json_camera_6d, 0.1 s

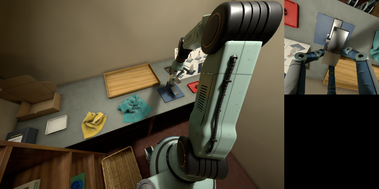R 250 -142 747, 0 56 83, -99 11 -7, 43, tips 0 -28 145, 27 15 146, -25 15 146. Base. Head -18 56. Camera 1544, 0 -56 -83
{"arm": {"position": [0.250, -0.142, 0.747], "rotation": [0.135, 0.823, -0.552, -0.991, 0.113, -0.074], "gripper": 0.043, "thumb": [0.000, -0.028, 0.145], "index": [0.027, 0.015, 0.146], "middle": [-0.025, 0.015, 0.146]}, "base": [0.000, 0.000, 0.000], "head": [-0.312, 0.979]}

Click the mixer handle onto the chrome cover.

{"arm": {"position": [0.250, -0.141, 0.749], "rotation": [0.133, 0.823, -0.552, -0.991, 0.111, -0.073], "gripper": 0.028, "thumb": [0.000, 0.000, 0.131], "index": [-0.011, -0.006, 0.121], "middle": [0.012, -0.004, 0.121]}, "base": [0.000, 0.000, 0.000], "head": [-0.312, 0.979]}
